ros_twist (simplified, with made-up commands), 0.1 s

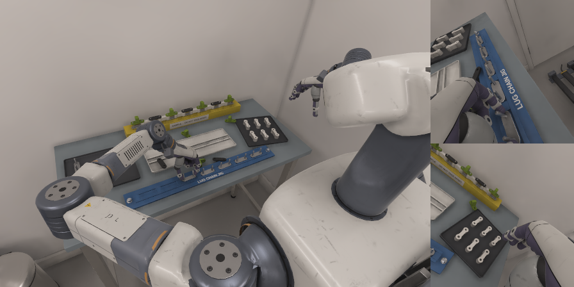R 453 -360 255, 0 0 -100, 100 0 0, 96, tips 15 -12 123, 21 106 124, 4 106 125, -13 107 122, -28 104 102. L 504 75 33, -22 1 -98, 1 100 0, 25, tips 15 -18 124, 15 -74 126, 6 -44 68, -10 -41 61, -21 -40 55. Base. Camera -21 321 712, 62 -41 -67, -49 -87 8

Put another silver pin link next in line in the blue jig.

right_twist: {linear: {x: 0.000, y: 0.000, z: 0.000}, angular: {x: 0.00, y: 0.00, z: 0.00}}
right_gripper: {position: 0.096}
right_thumb: {thumb_x: 0.000, thumb_y: 0.000, thumb_z: 0.000}
right_index: {index_x: 0.000, index_y: 0.000, index_z: 0.000}
right_middle: {middle_x: 0.000, middle_y: 0.000, middle_z: 0.000}
right_ring: {ring_x: 0.000, ring_y: 0.000, ring_z: 0.000}
right_little: {little_x: 0.000, little_y: 0.000, little_z: 0.000}
left_twist: {linear: {x: -0.015, y: 0.000, z: -0.007}, angular: {x: -0.01, y: -0.43, z: 0.00}}
left_gripper: {position: 0.010}
left_thumb: {thumb_x: 0.000, thumb_y: 0.000, thumb_z: 0.000}
left_index: {index_x: 0.000, index_y: 0.000, index_z: 0.000}
left_middle: {middle_x: 0.000, middle_y: 0.000, middle_z: 0.000}
left_ring: {ring_x: 0.000, ring_y: 0.000, ring_z: 0.000}
left_little: {little_x: 0.000, little_y: 0.000, little_z: 0.000}
cmd_vel: {linear: {x: 0.000, y: 0.000}, angular: {z: 0.00}}
